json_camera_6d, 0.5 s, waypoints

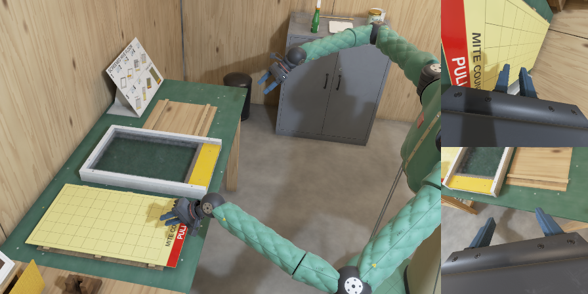R 204 -289 1961, -71 64 30, -22 -61 76, 80. L -198 266 1485, -83 33 45, -53 -72 -45, 20. Base. Camera 1244, 2 -78 -62
{"right": {"position": [0.204, -0.289, 1.961], "rotation": [-0.665, -0.476, -0.575, -0.224, -0.607, 0.762], "gripper": 0.080}, "left": {"position": [-0.198, 0.266, 1.485], "rotation": [-0.178, 0.609, -0.773, -0.526, -0.723, -0.448], "gripper": 0.020}, "base": [0.000, 0.000, 0.000]}

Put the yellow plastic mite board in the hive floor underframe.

{"right": {"position": [0.202, -0.288, 1.962], "rotation": [-0.667, -0.475, -0.575, -0.225, -0.607, 0.762], "gripper": 0.080}, "left": {"position": [-0.200, 0.267, 1.487], "rotation": [-0.178, 0.608, -0.774, -0.526, -0.723, -0.447], "gripper": 0.020}, "base": [-0.091, -0.028, -0.001]}
